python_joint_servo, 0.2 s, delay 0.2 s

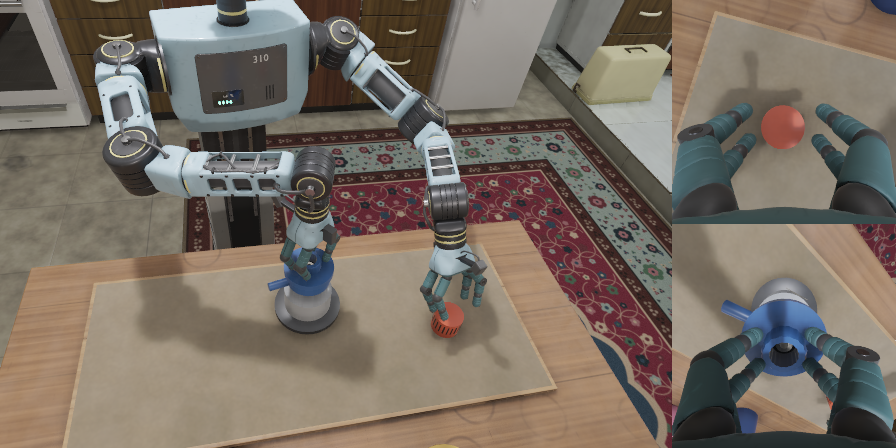R joints 85 7 -78 71 81 -99 -57, 515 11 173, 0 0 -100, -48 88 0, 40, tips 19 -28 131, 19 28 131, -19 29 131, -19 -29 131. L joints 57 36 -50 76 -135 75 -59, 665 272 102, 48 3 -88, 6 -100 0, 62, tips 19 39 131, 19 -39 131, -19 -39 131, -19 39 131. Torso joints 888. Base. Camera 1034 -204 883, -61 31 -73, 38 92 7
right.servo_j([1.479, 0.126, -1.363, 1.233, 1.413, -1.723, -0.987])
right.gripper.move(0.040)
right.move_thumb(0.019, -0.028, 0.131)
right.move_index(0.019, 0.028, 0.131)
right.move_middle(-0.019, 0.029, 0.131)
right.move_ring(-0.019, -0.029, 0.131)
left.servo_j([0.988, 0.636, -0.871, 1.324, -2.361, 1.306, -1.023])
left.gripper.move(0.062)
left.move_thumb(0.019, 0.039, 0.131)
left.move_index(0.019, -0.039, 0.131)
left.move_middle(-0.019, -0.039, 0.131)
left.move_ring(-0.019, 0.039, 0.131)
torso.move(0.888)
base.move(0.000, 0.000, 0.000)

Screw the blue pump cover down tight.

right.servo_j([1.488, 0.127, -1.376, 1.234, 1.428, -1.716, -1.967])
right.gripper.move(0.041)
right.move_index(0.019, 0.028, 0.132)
left.gripper.move(0.063)
left.move_thumb(0.019, 0.040, 0.131)
left.move_middle(-0.019, -0.040, 0.130)
